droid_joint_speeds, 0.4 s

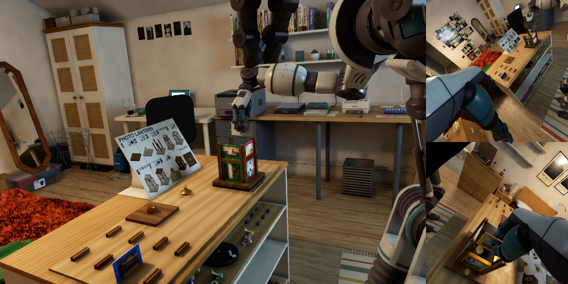R joints -13 63 34 89 106 -89 -82, 421 -668 248, 8 6 -99, 38 92 9, 0, tips 21 49 152, 34 65 154, 9 66 154. L joints 90 127 -56 135 133 -72 -33, 247 454 572, 0 0 -100, -71 70 0, 119, tips 22 14 152, 30 -130 154, 6 -130 154. Torso joints 557. Base. Camera 294 758 568, 17 -95 -25, -98 -16 -8

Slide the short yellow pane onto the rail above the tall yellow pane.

[-0.01, -0.03, 0.00, 0.01, -0.02, 0.01, -0.01, 1.00, 0.000, 0.000, 0.000, 0.000, 0.000, 0.000, 0.000, 0.000, 0.000, 0.00, 0.00, 0.00, 0.00, 0.00, 0.00, 0.00, 0.00, 0.000, 0.000, 0.000, 0.000, 0.000, 0.000, 0.000, 0.000, 0.000, 0.000, 0.000, 0.000, 0.000]
